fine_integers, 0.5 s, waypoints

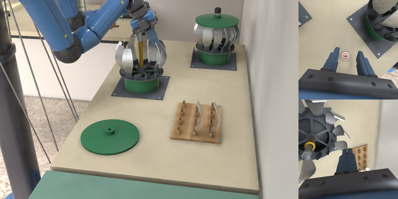R 487 68 220, 47 -5 -88, 87 -10 47, 1. L 461 325 102, 25 -44 -86, -87 -50 1, 46. Base. Camera 424 -1307 750, 2 87 -50, 100 -3 -1
48666,6819,22049,20456,18214,4633,134,46103,32497,10237,24237,-14033,6486,4573,0,0,0

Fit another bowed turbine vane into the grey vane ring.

48738,6806,20230,20461,18216,4643,35,46088,32492,10248,24239,-14038,6494,4573,4,2,0
